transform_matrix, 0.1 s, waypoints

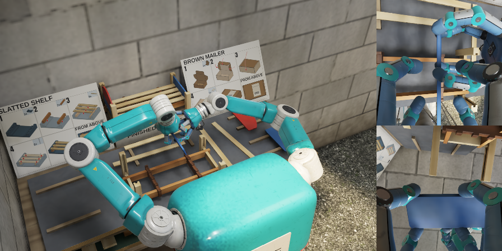R 456 40 230, 0 95 -32, -78 20 59, 63, tips 0 -38 123, 38 0 123, 0 38 123, -38 0 123. L 410 56 268, 36 -29 -88, 66 -59 47, 56, tips 0 35 123, 35 0 123, 0 -35 123, -35 0 123. Base. Camera -638 501 1293, 68 -33 -66, -45 -89 -2
right matrix: -0.624 -0.781 -0.001 0.456 -0.252 0.201 0.947 0.040 -0.740 0.591 -0.322 0.230; gripper: 0.063; thumb: 0.000 -0.038 0.123; index: 0.038 0.000 0.123; middle: 0.000 0.038 0.123; ring: -0.038 0.000 0.123
left matrix: 0.662 0.657 0.361 0.410 0.749 -0.593 -0.295 0.056 0.021 0.466 -0.885 0.268; gripper: 0.056; thumb: 0.000 0.035 0.123; index: 0.035 0.000 0.123; middle: 0.000 -0.035 0.123; ring: -0.035 0.000 0.123
base: 0.000 0.000 0.000

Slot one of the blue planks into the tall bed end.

right matrix: -0.628 -0.779 0.000 0.456 -0.260 0.210 0.943 0.039 -0.734 0.591 -0.334 0.230; gripper: 0.048; thumb: 0.000 -0.027 0.120; index: 0.022 -0.002 0.119; middle: 0.000 0.022 0.119; ring: -0.022 -0.002 0.119
left matrix: 0.669 0.647 0.365 0.420 0.743 -0.599 -0.298 0.046 0.026 0.471 -0.882 0.238; gripper: 0.057; thumb: 0.000 0.034 0.123; index: 0.034 0.000 0.123
